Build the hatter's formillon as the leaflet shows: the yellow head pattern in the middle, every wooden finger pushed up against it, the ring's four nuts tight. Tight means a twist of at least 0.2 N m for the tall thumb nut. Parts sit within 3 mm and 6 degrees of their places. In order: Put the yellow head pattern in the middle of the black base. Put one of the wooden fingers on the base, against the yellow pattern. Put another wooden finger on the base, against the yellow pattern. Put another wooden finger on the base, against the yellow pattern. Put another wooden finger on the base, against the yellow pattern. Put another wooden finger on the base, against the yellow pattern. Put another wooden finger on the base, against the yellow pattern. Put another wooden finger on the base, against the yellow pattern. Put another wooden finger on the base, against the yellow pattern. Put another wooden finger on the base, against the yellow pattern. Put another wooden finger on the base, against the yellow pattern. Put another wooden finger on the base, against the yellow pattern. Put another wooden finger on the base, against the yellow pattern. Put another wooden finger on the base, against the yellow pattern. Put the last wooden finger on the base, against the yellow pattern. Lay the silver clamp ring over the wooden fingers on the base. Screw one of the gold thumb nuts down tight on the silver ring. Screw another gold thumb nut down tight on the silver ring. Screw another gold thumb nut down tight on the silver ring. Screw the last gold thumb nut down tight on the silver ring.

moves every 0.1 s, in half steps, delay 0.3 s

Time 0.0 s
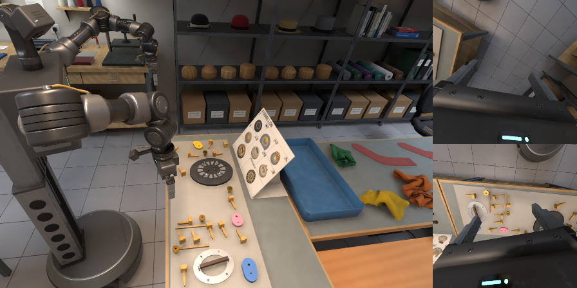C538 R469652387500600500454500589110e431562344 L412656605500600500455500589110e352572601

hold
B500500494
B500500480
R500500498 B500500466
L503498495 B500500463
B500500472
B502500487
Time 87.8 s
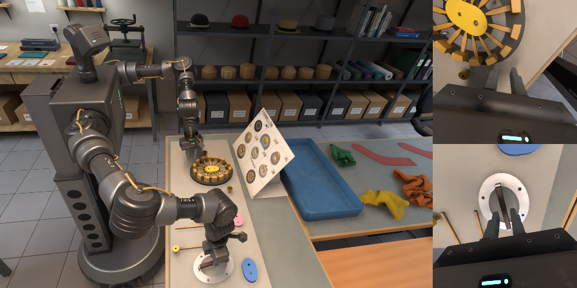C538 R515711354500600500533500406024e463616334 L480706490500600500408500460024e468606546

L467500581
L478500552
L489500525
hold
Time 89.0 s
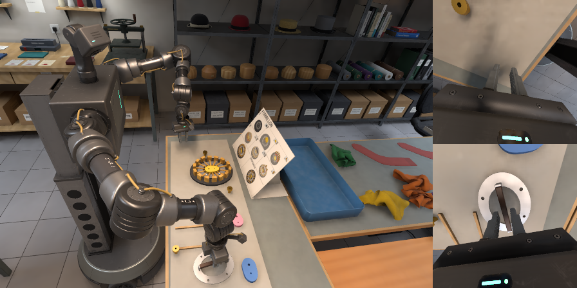C538 R515716354500600500533500406024e464618335 L468706519500600500408500460024e462605570

R498498501
R498496501
R500476500
R501452502
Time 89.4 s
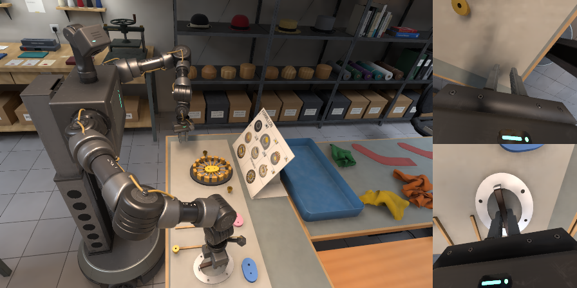C538 R515718354500600500533500406012e464618335 L468706518500600500408500460024e462605570

R500430509
R497422523
R497444556500502500500
R499474589500504500500
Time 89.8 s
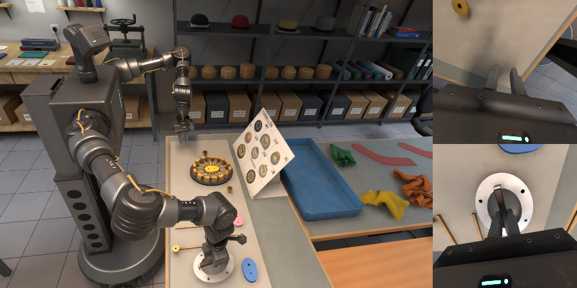C538 R515709354500600500533500405012e462615334 L469706518500600500408500460024e462605570

R496492612500504500500
R496496625501504502500
R495496628501504502500
R495496628500504500500e558488570
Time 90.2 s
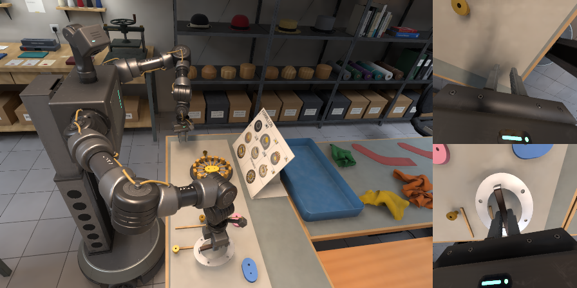C538 R514702368501600500531500405012e467612338 L468706518500600500408500460024e462605570

R495496628500504500500
R495496628500504500500
R495498628500504500500
R495498628500504500500e551488602
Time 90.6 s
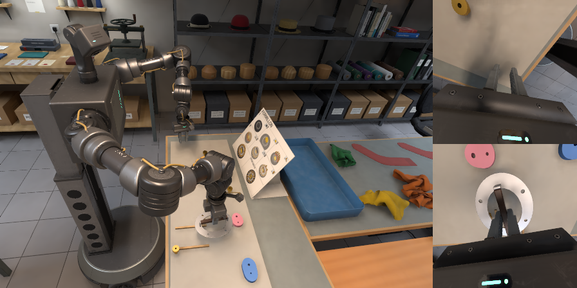C538 R513702395500600499528499404012e480611353 L468706518500600500408500460024e462605570

R493496629502504499500e544478612
R495496628502504499500e537484611
R494496626500504500500e531496611
R496496625500504500500e525504612
